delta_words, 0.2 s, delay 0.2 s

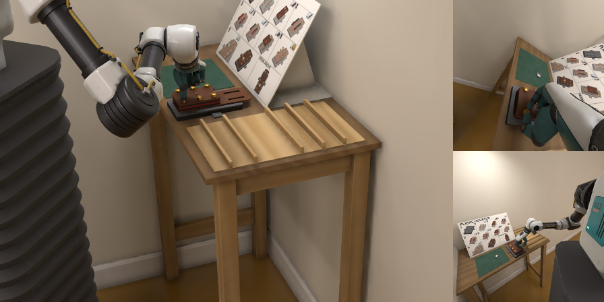R -137 802 1685, 0 100 0, 2 0 100, 2, tips 17 34 107, 18 57 108, 7 44 68, -10 42 60, -22 41 54. Base. Camera 851, -2 50 87, 100 4 0

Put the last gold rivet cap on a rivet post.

R right 1 down 2 near 1 tipaway 0 close 1t500502499i501497498m500500500r500499500l501500500 B500500500
